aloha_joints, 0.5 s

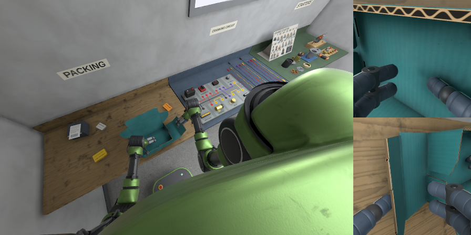R joints 17 -2 100 -2 -94 -111, 442 -254 88, 1 60 -80, -8 80 60, 37, tips 0 -29 146, 12 26 147, -12 26 147. L joints -26 -5 94 -10 -83 -59, 435 0 33, 19 -56 -81, 4 83 -56, 33, tips 0 26 146, 12 -24 146, -12 -24 146. Torso joints 781. Base. Camera 89 -33 920, 44 -24 -87, -48 -88 0
[-0.458, -0.087, 1.643, -0.168, -1.450, -1.021, 0.26, 0.000, 0.026, 0.146, 0.012, -0.024, 0.146, -0.012, -0.024, 0.146, 0.304, -0.032, 1.749, -0.029, -1.641, -1.933, 0.30, 0.000, -0.029, 0.146, 0.012, 0.026, 0.147, -0.012, 0.026, 0.147, 0.781, 0.000, 0.000, 0.000]

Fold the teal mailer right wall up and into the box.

[-0.455, -0.088, 1.621, -0.164, -1.430, -1.023, 0.45, 0.000, 0.049, 0.148, 0.012, -0.025, 0.147, -0.012, -0.025, 0.146, 0.488, -0.006, 1.532, 0.288, -1.497, -2.132, 0.44, 0.000, -0.042, 0.145, 0.012, 0.037, 0.147, -0.012, 0.037, 0.147, 0.780, 0.000, 0.000, 0.000]
